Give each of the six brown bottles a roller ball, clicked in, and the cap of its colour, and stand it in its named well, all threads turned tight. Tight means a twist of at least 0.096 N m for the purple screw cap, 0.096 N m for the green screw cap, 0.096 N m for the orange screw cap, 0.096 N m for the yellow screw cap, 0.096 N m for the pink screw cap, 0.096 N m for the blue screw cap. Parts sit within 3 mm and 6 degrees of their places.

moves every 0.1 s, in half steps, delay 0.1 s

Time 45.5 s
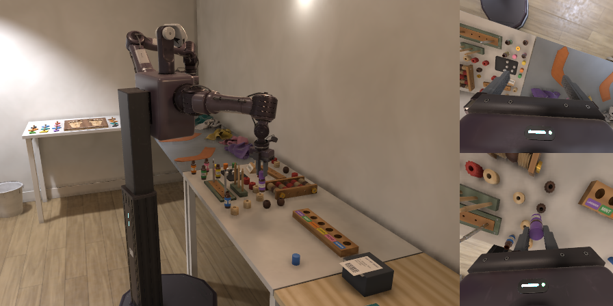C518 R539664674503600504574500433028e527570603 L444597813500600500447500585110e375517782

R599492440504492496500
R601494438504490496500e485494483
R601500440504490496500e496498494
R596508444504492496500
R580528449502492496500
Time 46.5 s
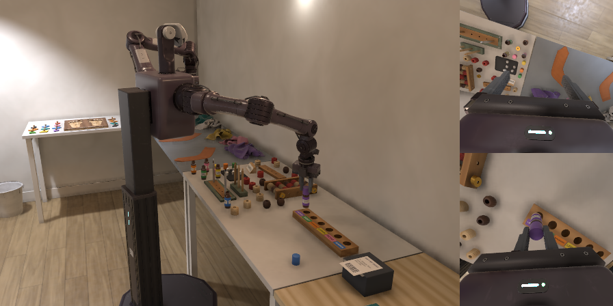C518 R583672647507599512584500446028e524573597 L444597813500600500447500585110e375517782

hold
hold
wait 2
R496496500
R496496502
hold
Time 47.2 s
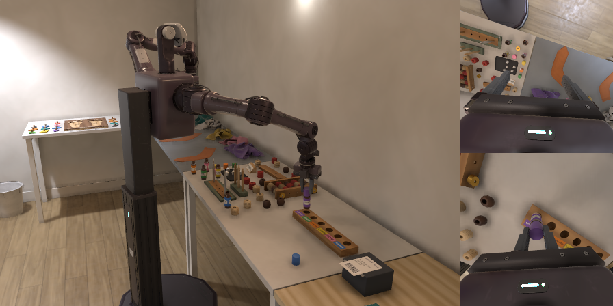C518 R583673647507599512584500446028e524573598 L444597813500600500447500585110e375517782

hold
hold
R498512498
R498526496
R498522496
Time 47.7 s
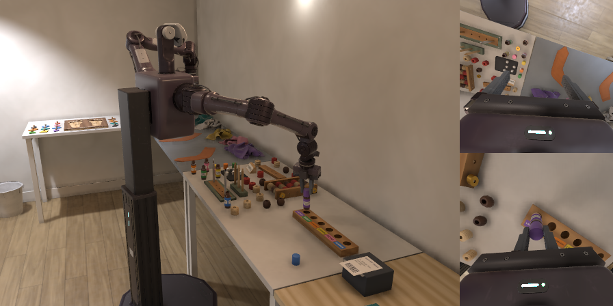C518 R583675647507599511584500446028e524573598 L444597813500600500447500585110e375517782

R496510496
R494504496
R494502496
R498504500498500502500
R500506502494500504500
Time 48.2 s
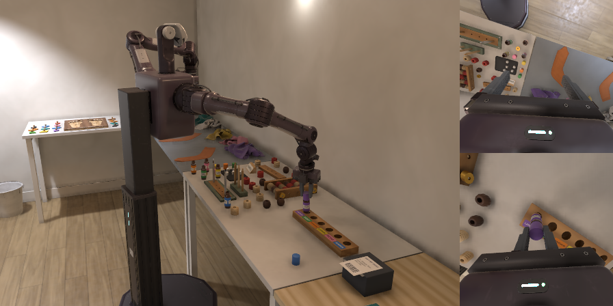C518 R583678646508599512584500446028e524574598 L444597813500600500447500585110e375517782

R498506502
hold
hold
hold
hold
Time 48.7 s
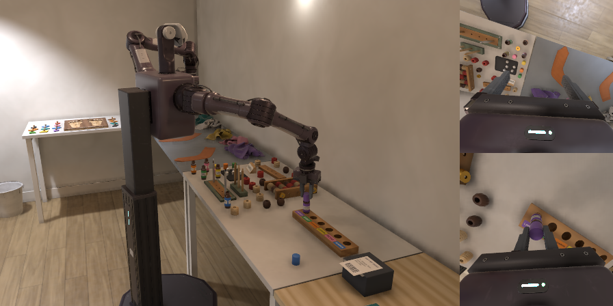C518 R583679647506599509584500446028e526575601 L444597813500600500447500585110e375517782

hold
R502504506492500506500
R505512512486500509500
R503514512488500507500
R502514508492500504500
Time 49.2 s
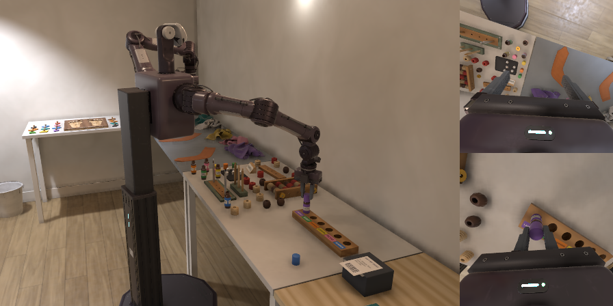C518 R584681648502600502584500446028e529575606 L444597813500600500447500585110e375517782

R498516500
R496518494500508502500
R496518490500550502500e503512512
R495522486498594500500e500516504
R495524488500614502500e498522500
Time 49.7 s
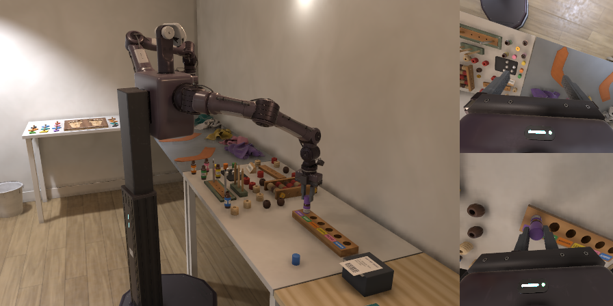C518 R584683648500600500568500427028e531577611 L443597813500600500447500585110e375517782

R496524490500618502500e496522500
R496522490498620502500
R494522490498612502500
R496514496500572502500
R496508502500526500512
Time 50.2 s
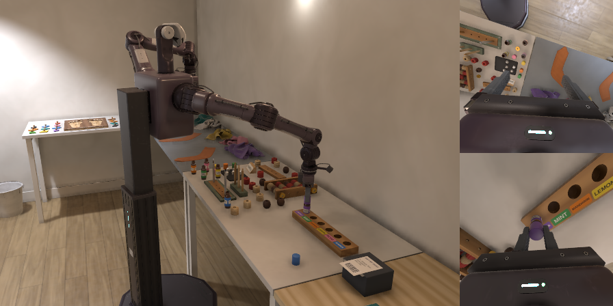C518 R584683648500600500472500404028e530581610 L443597813500600500447500585110e375517782

R496508504500506500500
hold
hold
hold
hold
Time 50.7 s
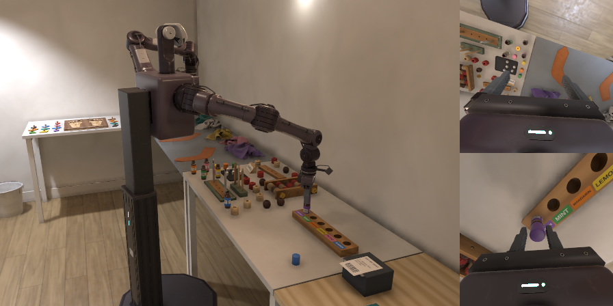C518 R584685649500600500467500406040e530582610 L444597813500600500447500585110e375517782

hold
hold
hold
R500498500
hold
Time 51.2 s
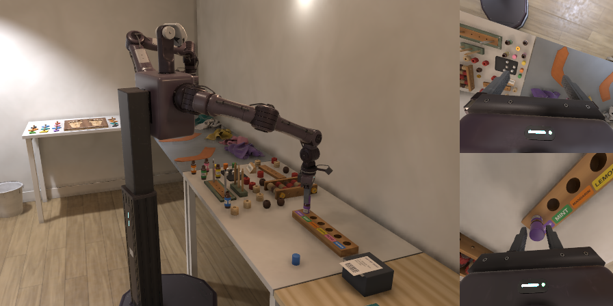C518 R584684649500600500466500406040e530582610 L444597813500600500447500585110e375517782

hold
L496500500
L492502504498500496500
L490504512498500494500
L485508517496500492500
L481514521495500488500
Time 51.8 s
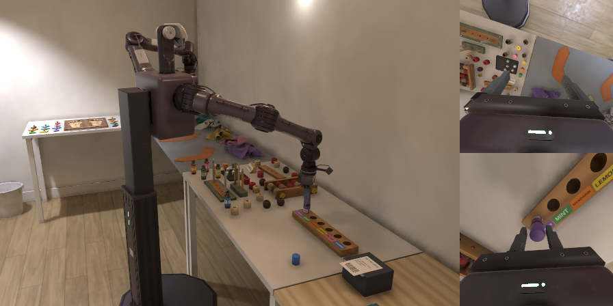C518 R584684649500600500466500406040e530582610 L443598814502600499447502585110e373518782

L479520525495500486500e467540517
L479526525495502484500e465550521
L481536523493504482500e465558523
L485546519491506482500e467566527
L493556516491510482500e473574529
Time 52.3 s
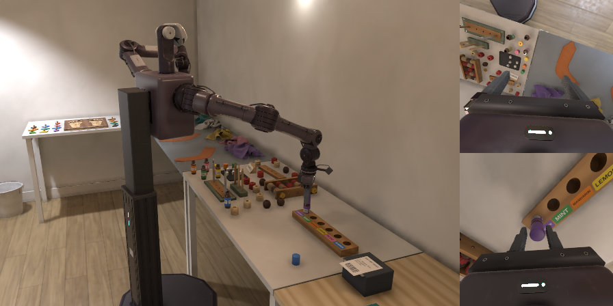C518 R584684649500600500466500406040e530582610 L439604821516598492449515585110e363530786

L504566508489514480500e481582531
L516572499489518480500e490590536
L531578487491524482500e500592538
L545582476493528482500e520596541
R498500498 L559582466495534484500e532594543
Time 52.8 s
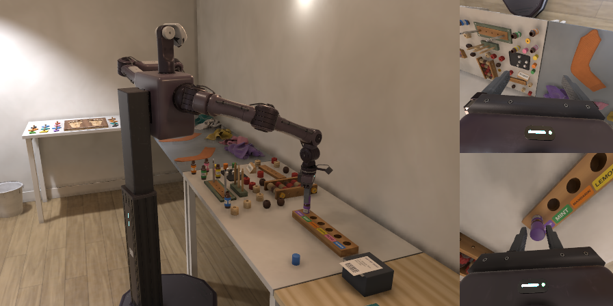C518 R584684649500600500466500406040e530582610 L442623822532592478467532589110e358553795

L574576455497540484500e550584544
L580570447499544486500e562580541
L585564442505548488500e574566539
L587554440508552490500e589548536
L585542440512554491500e599534534
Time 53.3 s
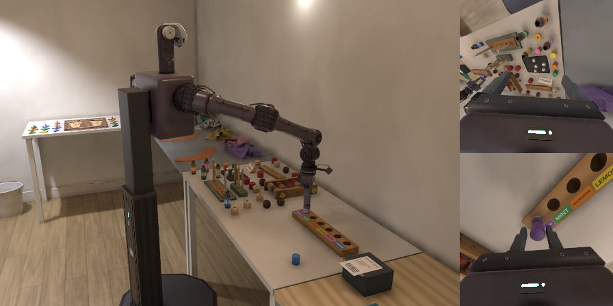C518 R584684649500600500466500406040e530582610 L462644810532587462509537592110e372575805

L576536443516556493500e599518526
L568530451522556495500e599502520
L560522462526554497500e603492516
L551516474526552499500e598484508
L543510486528548501500e590476502
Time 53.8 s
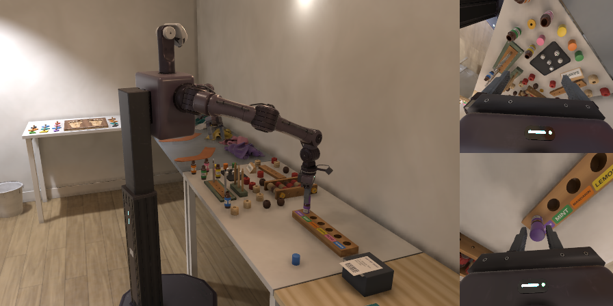C518 R584684649500600500466500406040e530582610 L483654796516592464558520579110e399578811

L534504495528544503500e584468498
L530498505528540503500e576464495
L525492513528536503500e564464493
L519490515524532503500e552466490
L513490517520526503500e545470488
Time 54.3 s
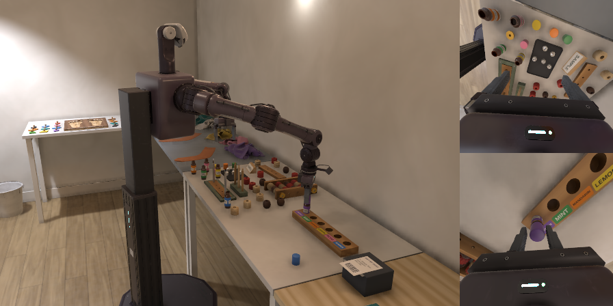C518 R584684649500600500466500406040e530582610 L494655795503599485586505552110e419569810

L511490518518518503500e534474489
L507492514514512503500e528486491
L504494508508508500500e520490493
Le510496496
hold
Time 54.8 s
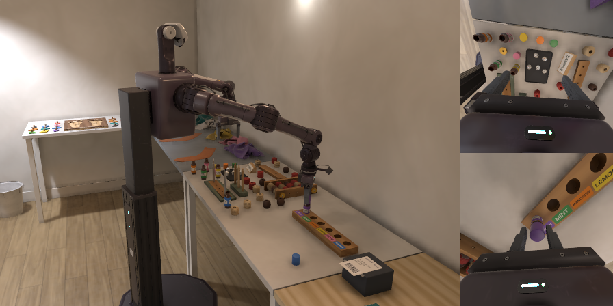C518 R584684649500600500466500406040e530582610 L497653799500600500593500537110e426563808

L496498500500500500500
hold
hold
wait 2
L494498500
hold
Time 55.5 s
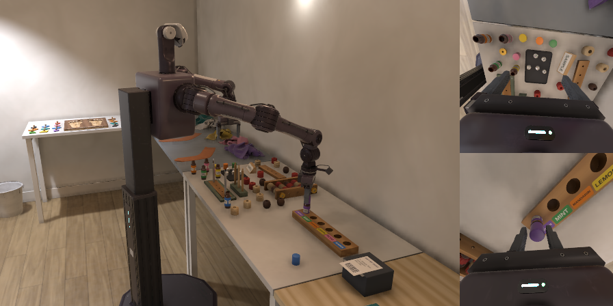C518 R584684649500600500466500406040e530582610 L497653799500600500593500536110e426563808

hold
hold
R496476500500486500500 L498520500500492500460e512502497
R494452500500468500500 L498544500500484500460e518506495
R480432497500452500500 L496568500500476500460e520524495
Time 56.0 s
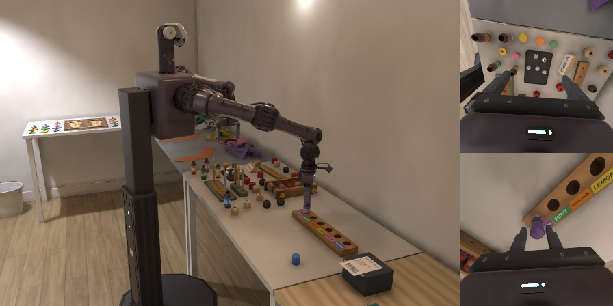C518 R584681649500600500474500404040e530581609 L497656799500600500592500540110e427563808

R460422492500440500500 L496586500500468500500e522544495
R434428487500434500500 L496598498500466500500e524552491
R413442484500432500500 L496598500500466498460e524558491
R401460482500432500500 L496592500500466498460e520562489
R397472482500432500500 L496580500500466498460
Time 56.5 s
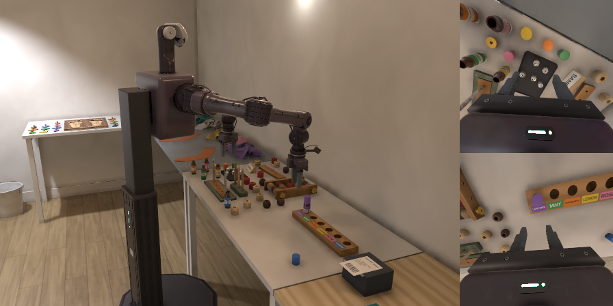C518 R568664646501600500532500405040e522573595 L497681799499600500575501566063e431574806

R395480482498432500500 L498560500502470498500
R401486484498434502500 L498540500500476500500
R418496487500442502500 L498520502500486500500
R440504489500454502500
R466504495500474500500
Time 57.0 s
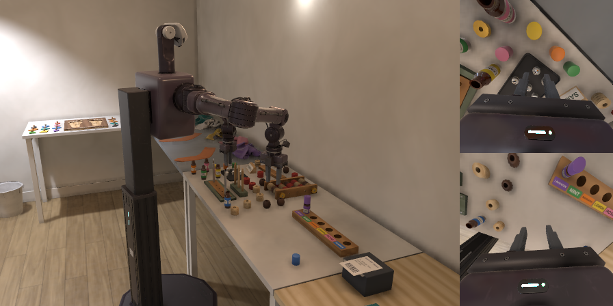C518 R543660642501600500580500440040e508571582 L497693799500600500559500580030e434584804

R488502499500492500500
hold
hold
L496520500
L494538500
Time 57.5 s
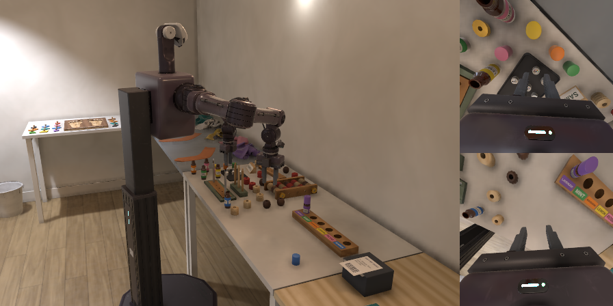C518 R541661642500600500584500446040e507571580 L497694799500600500560500580030e434584804

L492538500
L496526502
hold
L498502500
L498498500500500498470
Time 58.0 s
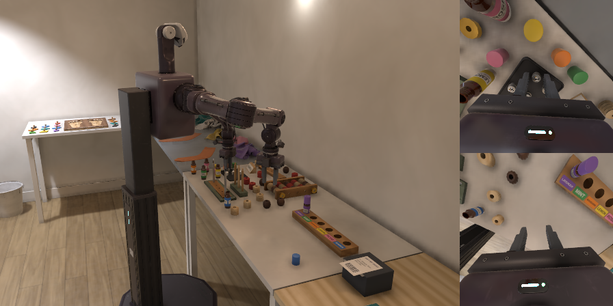C518 R541661642500600500584500446040e507571580 L496701799500600500560500580030e435588802

hold
hold
hold
hold
hold
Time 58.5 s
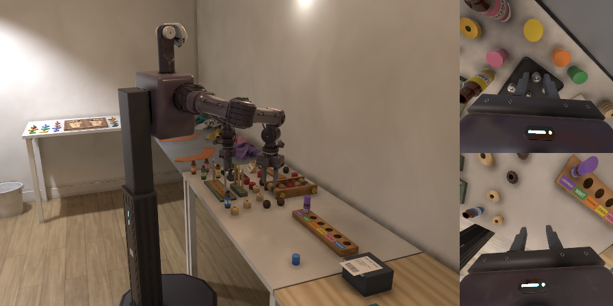C518 R541661642500600500584500446040e507571580 L496701799500600500560500580025e435588802

hold
hold
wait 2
L490480494498492498500
L481460485498482496500
L471438477496472494500
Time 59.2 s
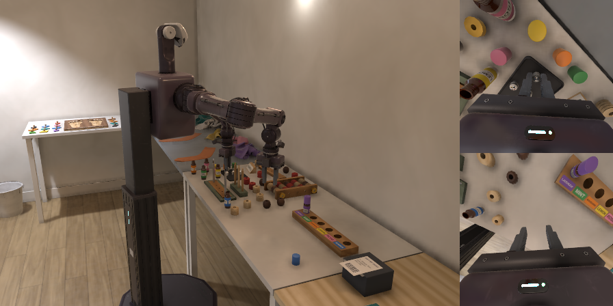C518 R541661642500600500584500446040e507571580 L495698798501600499556500583017e434588803

L463424470494466492500e437468527
L457416466494462490500e429464525
L452416460496462492500
L446422454496462492500
L440436447496462490500
